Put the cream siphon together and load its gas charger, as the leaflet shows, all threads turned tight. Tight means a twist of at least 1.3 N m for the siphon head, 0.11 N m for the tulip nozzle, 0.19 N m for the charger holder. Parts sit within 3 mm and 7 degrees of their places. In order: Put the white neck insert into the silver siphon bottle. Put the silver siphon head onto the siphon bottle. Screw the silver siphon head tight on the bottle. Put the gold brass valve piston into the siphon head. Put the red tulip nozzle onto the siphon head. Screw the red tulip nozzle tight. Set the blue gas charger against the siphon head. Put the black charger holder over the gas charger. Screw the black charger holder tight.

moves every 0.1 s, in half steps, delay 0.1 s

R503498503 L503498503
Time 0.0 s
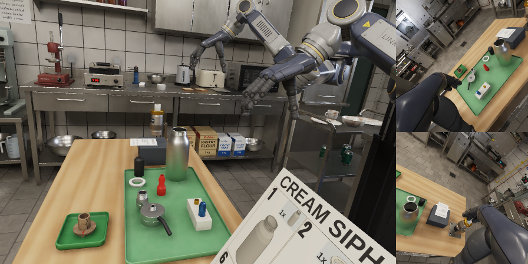C517 R511512487500600500400500502096t515488623i521606624m504606625r487607622l472604602e582508451 L544528390500600500600500498096t515512623i521394624m504394625r487393622l472396602e606514330

B503498503
B511492511
B522484521
R494504507 B533476531
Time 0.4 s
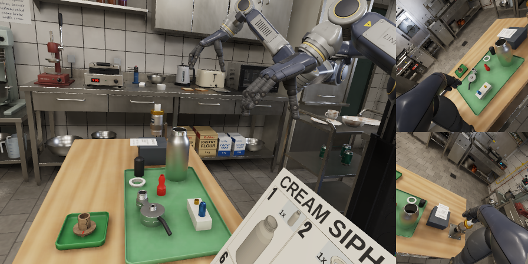C517 R508511485500600500400500500096t515488623i521606624m504606625r487607622l472604602e580508451 L544528389500600501600500500096t515512623i521394624m504394625r487393622l472396602e605514330

B541471539
B547467544
B550465547
B550466548
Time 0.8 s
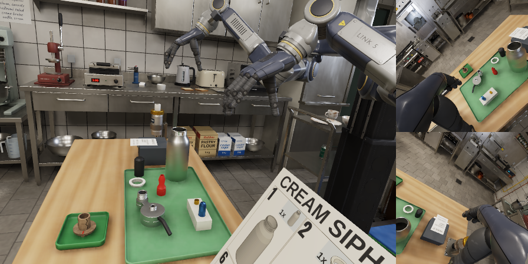C517 R484512482500600500401500488096t515488623i521606624m504606625r487607622l472604602e563508455 L532528390501600500599499512096t515512623i521394624m504394625r487393622l472396602e602513338

L506498498 B548468546
B543470541
B535475534
B526481525
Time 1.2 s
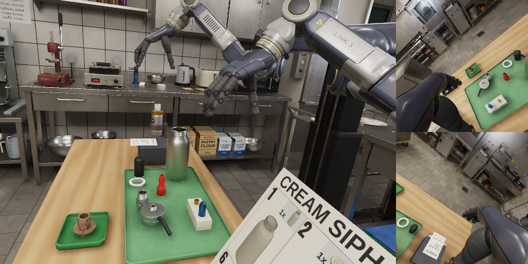C517 R462512472500600500403500474096t515488623i521606624m504606625r487607622l472604602e543508457 L521528388501600500597499526096t515512623i521394624m504394625r487393622l472396602e598514346

B516488515
hold
hold
hold
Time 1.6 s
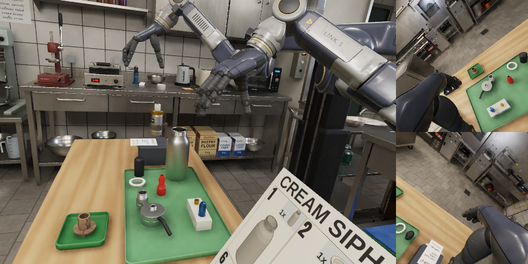C517 R455512469500600500404500471096t515488623i521606624m504606625r487607622l472604602e535508457 L518528387501600500596499529096t515512623i521394624m504394625r487393622l472396602e596514349

hold
hold
R494504507
hold
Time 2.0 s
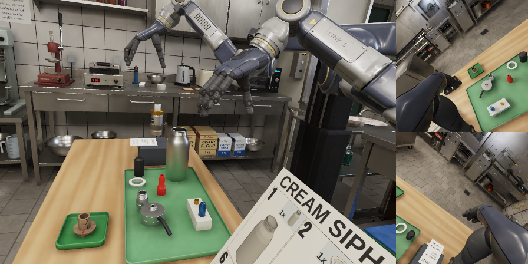C517 R456512469500600500404500471096t515488623i521606624m504606625r487607622l472604602e535508457 L518528387500600501596499529096t515512623i521394624m504394625r487393622l472396602e595514349

hold
hold
hold
hold
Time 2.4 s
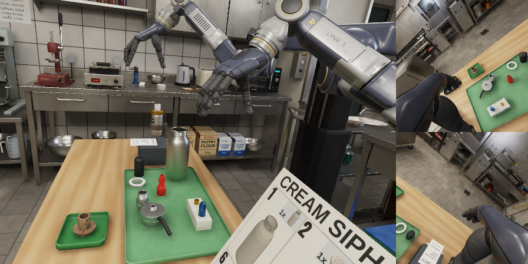C517 R456512469500600500404500471096t515488623i521606624m504606625r487607622l472604602e535508457 L518528387500600500596500529096t515512623i521394624m504394625r487393622l472396602e595514349

Lr500504501
Li501500500m501500500r500524499l501512505
Li502500500m502500500r501557481l504543504
Li502500500r502558455l507562480
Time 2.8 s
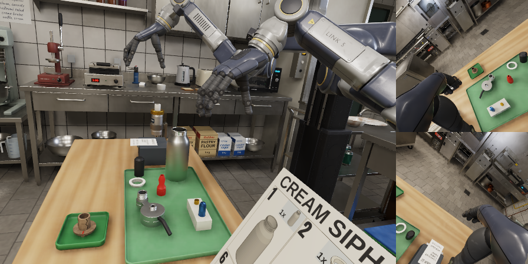C517 R456512469500600500404500471096t515488623i521606624m504606625r487607622l472604602e535508457 L518528387500600500596499529096t515512623i522395624m505394625r487412622l473405606e595514349

Lr503535451l505547455
Lr501509469l502519458
Ll500501480
Lr500499495l501499494
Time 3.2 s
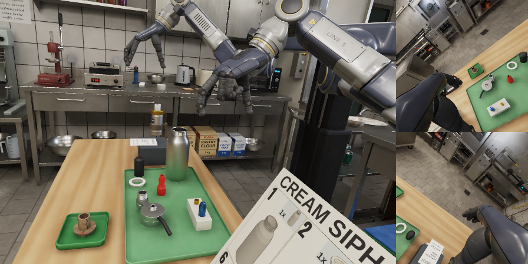C517 R456512469500600500404500471096t515488623i521606624m504606625r487607622l472604602e535508457 L518528387500600500596500529096t515512623i523394624m506394625r490460570l478462564e595514349

Lr500500498l500499497
R500496506498502501500 Lr500500498l501500498
R494490513497506503500 Lr500500499l500500499
R489482521495512508500e486508507
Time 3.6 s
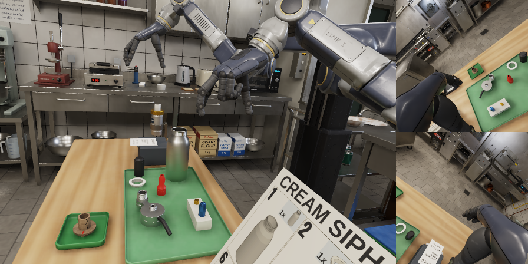C517 R456511470500600500404500472096t515488623i521606624m504606625r487607622l472604602e535508457 L518528387500600500596500529096t515512623i523394624m506394625r490460567l479461560e595514349

R484474532493520511500e479518512
R480468539490524514500e469524520
R478460544488528519500e468524523
R478452549485530523500e465522526
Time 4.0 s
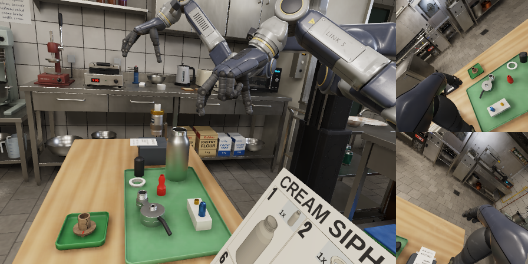C517 R451505476490599494401489487096t515488623i521606624m504606625r487607622l472604602e530511460 L518528387500600500596499529096t515512623i523394624m506394625r490460566l478461560e595514349

R478444551483532528500e461526532
R480436554481534530500e455532540
R485432552480534533500e452534548
R490430548478530538500e454540553
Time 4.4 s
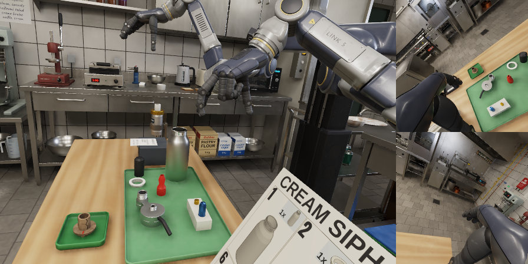C517 R445492486466593487406468515096t515488623i521606624m504606625r487607622l472604602e522516466 L518528387500600500596500529096t515512623i523394624m506394625r490460566l478461560e595514349

R497428539477526541500e456542559
R504430528477522541500e454538571
R510436515479516540500e458540575
R516446503478510538500e465540577
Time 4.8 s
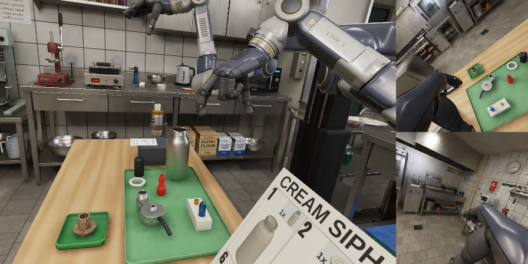C517 R444476493437576482424447538096t515488623i521606624m504606625r487607622l472604602e511525480 L518528387500600500596500529096t515512623i523394624m506394625r490460566l478461560e595514349

R521458488477502536500e470540581
R524470472480492533500e474538586
R524478455486482531500e477532594
R525482440491472527500e479520599
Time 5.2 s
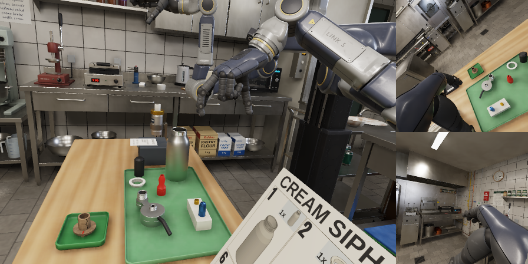C517 R447467488420553471440435547096t515488623i521606624m504606625r487607622l472604602e504533497 L518528387500600500596500529096t515512623i523394624m506394625r490460566l478461560e595514349

R527486428500462523500e481504603
R528500421509456518500e484492606
R530520419514454508500e487484609
R530546425515454499500e496480610
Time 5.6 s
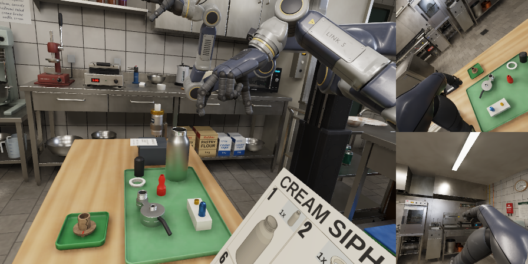C517 R453466470424542450440425528096t515488623i521606624m504606625r487607622l472604602e500535520 L518528387500600500596500529096t515512623i523394624m506394625r490460566l478461560e595514349

R528570438513456489500e505480607
R528592454513460478500e514480601
R527604469510466471500e521478597
R526610484508470463500e526478588
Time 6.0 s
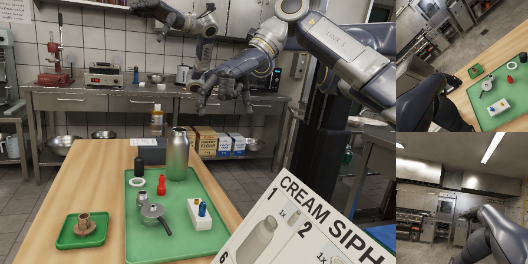C517 R460484457448556435427432500096t515488623i521606624m504606625r487607622l472604602e501531543 L518528387500600500596500529096t515512623i523394624m506394625r490460566l478461560e595514349

R527612498504476458500e531478584
R529608509501482457500e534478575
R528598517500488455500e533480567
R527588522499494456500e532480558
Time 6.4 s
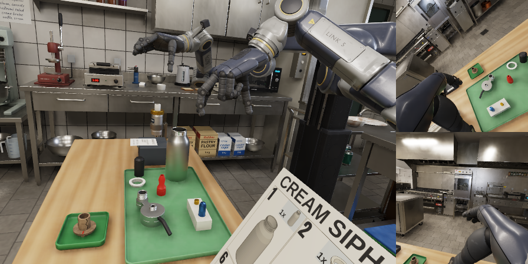C517 R467509456479569431410458486096t515488623i521606624m504606625r487607622l472604602e507527561 L518528387500600500596500529096t515512623i523394624m506394625r490460566l478461560e595514349

R526578524495498459500e533484548
R524566525495500463500e530484542
R522554524496500467500e526486535
R518542521497502474500e520488527
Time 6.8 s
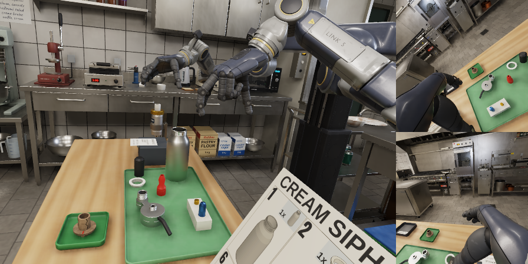C517 R473526461501570428402486485096t515488623i521606624m504606625r487607622l472604602e515523573 L518528387500600500596500529096t515512623i523394624m506394625r490460566l478461560e595514349

R514530516497502480500e516490520
R512518510497502486500e511494513
R507508506499500492500e504494505
hold
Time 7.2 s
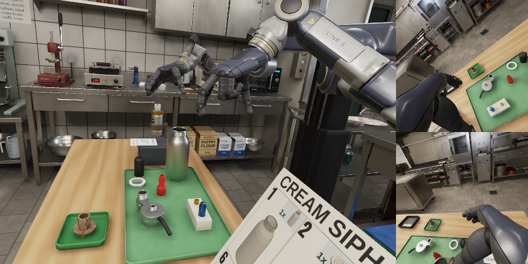C517 R476532464509567426401500487096t515488623i521606624m504606625r487607622l472604602e519521577 L518528387500600500596500529096t515512623i523394624m506394625r490460566l478461560e595514349

R503500501500500500500
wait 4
R503498501
R503498503
hold
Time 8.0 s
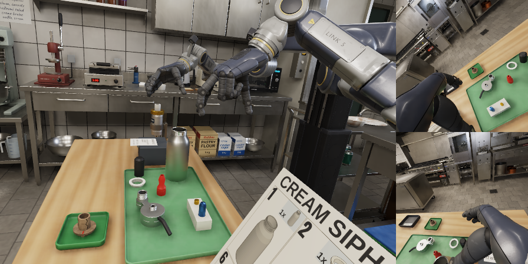C517 R476532464510567426401500487096t515488623i521606624m504606625r487607622l472604602e519521578 L518528387500600500596500529096t515512623i523394624m506394625r490460566l478461560e595514349

hold
R509516501494502500500 L489510510500504500500t500498501i500503501m500502500
R517540500487504499500 L473524520500510500500t500490501i500513501m500510500
R524566502478504498500 L457544533500518500500t500489501i500514501m500512500
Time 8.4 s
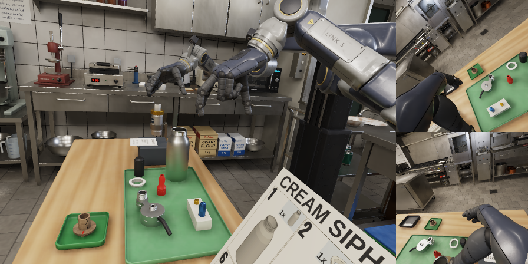C517 R476533464510566425401500487096t515488623i521606624m504606625r487607622l472604602e520523578 L517529388500600500596500528096t515512623i523395625m506394625r490460566l478461560e594514349

R530586502469506497500e592620502 L445558542500524500500t500487501i501511500m500512500
R534596500463508497500e619624494 L442564545500528500500t500488500i501509500m500512500
R535598498459508498500e629604484 L443566542499530503500t500495500i500504500m500505500
R534598494459508498500e613572484 L443568542499532503500t500496500i500504500m500505500
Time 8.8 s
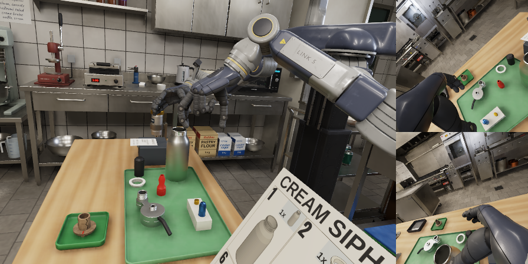C517 R482551464507547412400500492096t515488623i521606624m504606625r487607622l472604602e539547579 L505541396502600500599498512070t515496625i524412626m506410625r490460566l478461560e586520351

R531594491463508499500 L442568540501534502500t500496500i500501500m500502500
R524580491471506498500 L441568541501534502500t500486499i499506499m500507499r500499498l501499498
R518560491480502499500 L441568541501536502500t500498500i500501500m500502500r500500499l501500500e462528523
R511532496 L441570543501536502500i500499500e462522523
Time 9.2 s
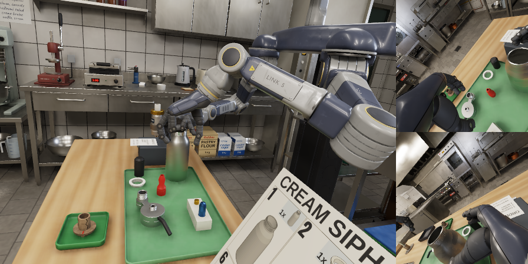C517 R488569461502521402400500498096t515488623i521606624m504606625r487607622l472604602e559559575 L493556405501600500599499487057t515488624i524417625m506416625r490460566l479461559e577528356

R506510498497500499500 L443570542501536502500r500500501
L443568542501536502500
L443568542501534502500t500501500
L443570542501532502500
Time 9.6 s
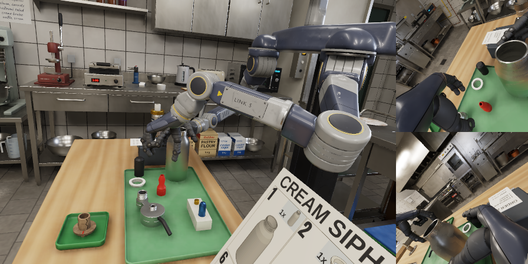C517 R489574460502517401400500498096t515488623i521606624m504606625r487607622l472604602e559559575 L479571414501600500592499460059t515490625i524416625m506416625r490460566l479461560e567533362

L442570540501532502500
L444570540501530504500
L446568539501526504500e448514555
L456558531501520502500
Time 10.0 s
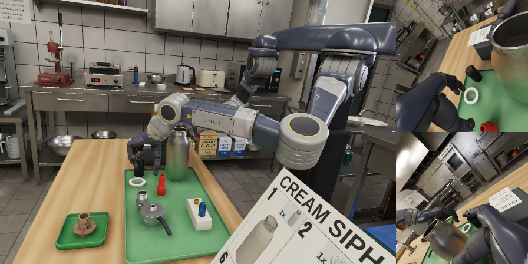C517 R489574461502517402400500498096t515488623i521606624m504606625r487607622l472604602e559559575 L467587423501600500579499439059t515490625i524416625m506416625r490460566l479461560e556538372

L468544523499514503500
L485524512
L497506503501502502500
hold
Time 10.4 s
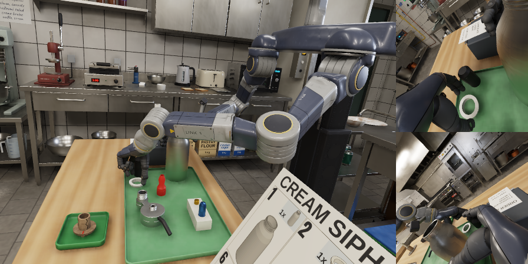C517 R489574461502517402400500498096t515488623i521606624m504606625r487607622l472604602e559559575 L459598428501600499572499431059t515490625i524416625m506416625r490460566l479461560e548540381

hold
hold
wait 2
L504496500
hold
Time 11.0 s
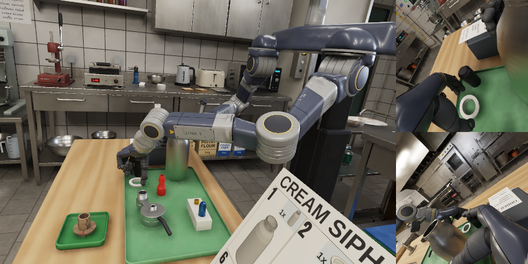C517 R489574461502517402400500498096t515488623i521606624m504606625r487607622l472604602e559559575 L459598428500600500572500431059t515490625i524416625m506416625r490460566l479461560e548540381

hold
hold
R504502482 L502506499
R506504464t500503501i500497501m500496500r500496500l500497502 L504514499
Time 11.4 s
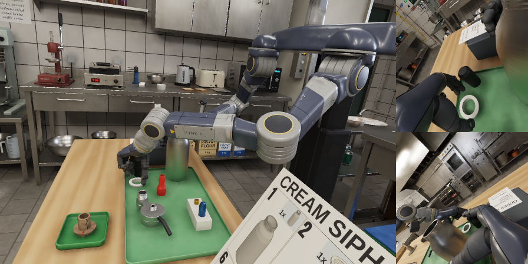C517 R489574460502517402400500498096t515488623i521606624m504606625r487607622l472604602e559559575 L459597428500600500572500431059t515490625i524416625m506416625r490460566l479461560e548540381

R506504457t500507502i500496501m500498500 L504516499
R504506458t500503501i500498501m500497500l500498501 L502514499t500496500i500504500m500504500
R503506461t500509502i500495501m500496500 Lt500495500i500505500m500505500
R503506463t500499500i500500501m500499500 Li500505500m500505500
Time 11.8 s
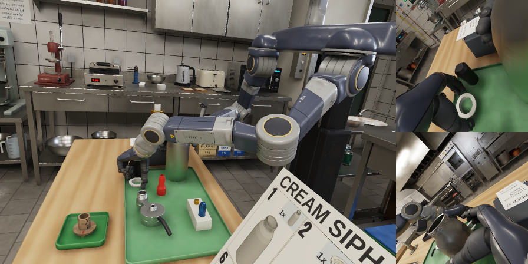C517 R490575451502517402400500498095t515493625i521602625m504603625r488603622l472601604e561567566 L459601428500600500572500431055t515488625i524418625m506418625r490460566l479461560e549541382

R504506464 Lt500496500i500505500m501504500
R503504469 Li500502500m500502500
R502502482 Lt501487498i500506499m500506498r500500498l500499498
Lt502475495i499511498m500511497r500500497l500500497
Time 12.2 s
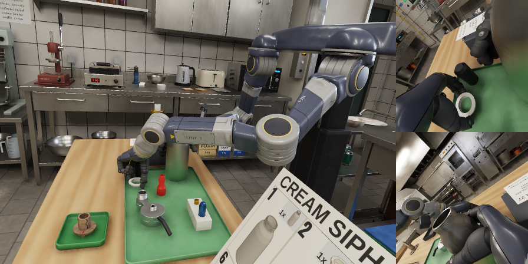C517 R490576444502517402400500498095t515492624i521601626m504602625r488603622l472599605e562572557 L459601428500600500572500431047t515485625i524422625m506423625r490460566l479461560e549542382

Lt502474494i499513498m500512497r500500497l501500497
Rt500504500i500503499m500496500r500496500l500498501 Lt501478495r500500497l501500497
Rt500505500m500495500r500495500 Lt500483497i499509499m500509498r500500497
Rm500495500r500495500 Lt500488498i499507499m500507499r500500497l500500498
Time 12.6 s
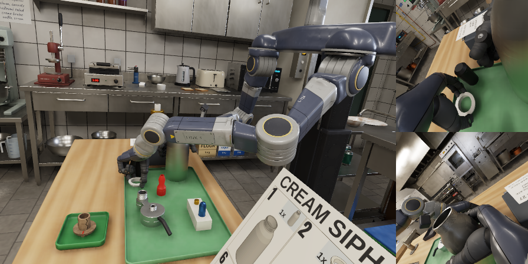C517 R490576444502517402400500498091t515495625i521602625m504600625r488600622l473598606e562572556 L459601428500600500572500431044t516482624i524423625m506424625r490460562l479461556e549542382

Rt500506501i500497501m500498500 Lt500491499i499505500m500505500r500500497l500500498
Rt500518501i500489502m500495500r500499500 Lt500494499i499504499m500504499l500500498
Rt500499500i500498500m500499500 Lt500495499i499503499r500499498l500499498
Rt500503500i500501500m500499500r500498500l500499500 Lt500496500i499503500m500503500r500498500l500499500
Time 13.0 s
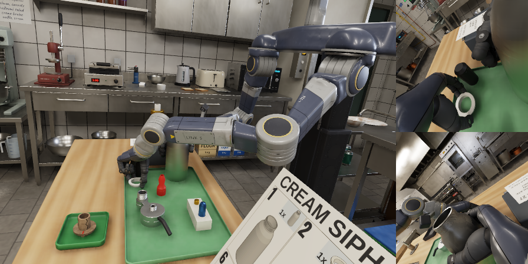C517 R490576444502517402400500498077t515504625i521596627m504595625r488597622l473597606e562572556 L459601428500600500572500431045t515484624i524423625m506424625r490460559l479460553e549542382

Rt500510500i500499500m500498500 Li499502500m500502500
Rt501517500i500494502m500495500r500497500l500499501 L502500499t501491499i499504500m500504499
Rt501525498i499488502m500492500 Lr499499499
Rt501525498i499487502l499499500 Lt501492499l500499499
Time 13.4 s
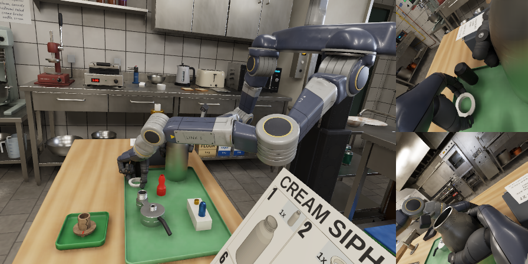C517 R490576444502517402400500498073t515507625i521598626m504591625r488594622l473594607e562572556 L459601428500600500572500431046t515484625i523423625m506424625r490458559l479459553e549542382

Ri500485502l499501500 Lt500493499m500503499
Rt501525498i500486502m500495500 Lt500494499i500503499
Li500503500l501501501
Lt500493500r500500501
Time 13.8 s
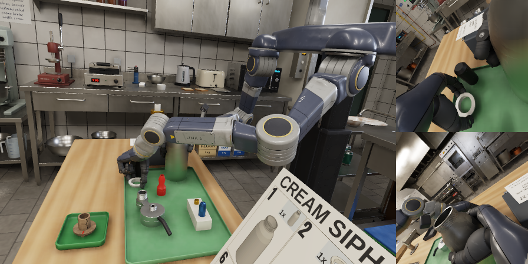C517 R490576444502517402400500498069t515508625i521596627m504590625r488594622l472595607e562572556 L459601428500600500572500431046t515484624i524423625m506424625r490458558l478459552e549542382

Lt500490499i500505499m500505499r501500500l501500500
Lr500500499l500499499
Lt500491499i499504500m500504500r500499498
Lt500492499i499503500
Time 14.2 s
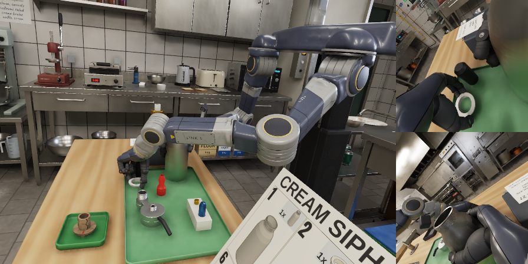C517 R490576444502517402400500498069t515508625i521596627m504590625r488594622l472595607e562572556 L459601428500600500572500431045t515484624i524424625m506424625r490458558l478459552e549542382

Lt500493499
Rt500519499i500491502m500497500 L503494501t500495499i500503499m500503499r500501501l500501501
Rt500506500i500497501m500499500 L503470501t500496499i500502499m500502499r500501502
Rt500499500i500499500m500501500r500501500l500501500 L504442500t500496500i500501500r500501503l501501502e496474482
Rt500499500i500499500m500502500r500503500l500502499 L510418505t501492499i499503500m500503499e495464476
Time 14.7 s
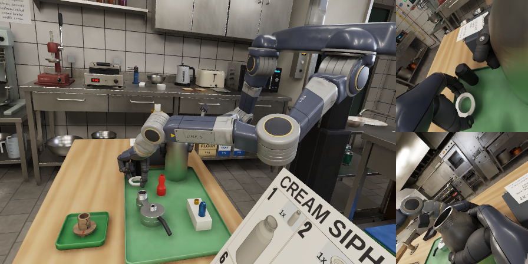C517 R490576444502517402400500498072t515507625i521599626m504590626r488594622l472595607e562572556 L459598428500600500572500431046t515485624i524424625m506424625r490458558l478459553e549541381

Rt500498500i500502500m500504500r500504500l500503499 L519404510t501488499i499505500m500506499r500500499l501500500e497462475
Rt500497500m500505500r500505500l500504498 L525398516t501487499i499506500l500499498e499460475
Rt500493500i500504499m500506500r500503500l500504498 L533400520t501489499i499506499r500499497e501456474
Rt500490500i500505499m500505500r500502500l500502499 L544408526t500491499i499505499m500505499l500499498
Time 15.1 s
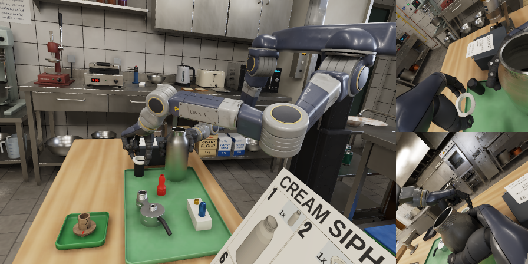C517 R490576444502517402400500498079t515504625i521600626m504594626r488598622l472598606e562572556 L463579430500600500572500431045t515483624i524423626m506424625r490458559l479459553e549533375

Rt500497500m500501500r500498500l500498501 L552414530t500494499i500503499m500504499
Ri500501500 L562422535t500495500m500503500r500500501l500500501
Rt500501499m500497500r500496500l500499500 L568432541t500496500i500502500m500502500r500501502l500501502
Rt500502499m500496500r500496500l500498501 L574450545t500495499r500501502e507476485
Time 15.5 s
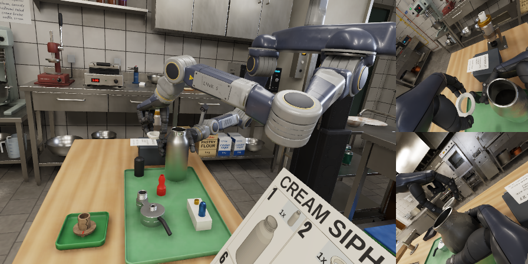C517 R490576444502517402400500498088t515498625i521604625m504597626r488598622l472598606e562572556 L473560436500600500572500431046t515484625i524424625m506424625r490457557l478459552e551525370

Rt500502500i500497501m500499500r500498500 L574472543r500501502l501501502
R502498499t500513501i499490502m500497500r500498500l500497502 L555498533
Rt500504500i500491501m500496500r500497500l500498501 L531518520t500494500m501503499
Rt500507501i500498501m500498500r500499500 L514518510t500493500i499504500m500504499
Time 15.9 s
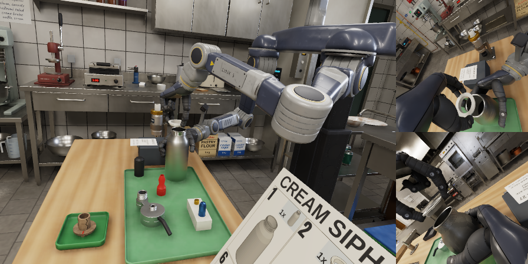C517 R490576444502517402400500498080t515502625i521600626m504594626r488594622l472595607e562573556 L488553445500600500572500431046t515484624i524423625m506423626r490459560l479460554e552523368

Rt500517500i500495502m500497500 Lt500492500r500499499l500499499
Rt501530497i499488502m500494499 Lt500493499
Rt501528497i499483503 Lt500494499i500502499m500503499
Rt501529496i499480502m500494499r500498500l500498501 Lt500496499
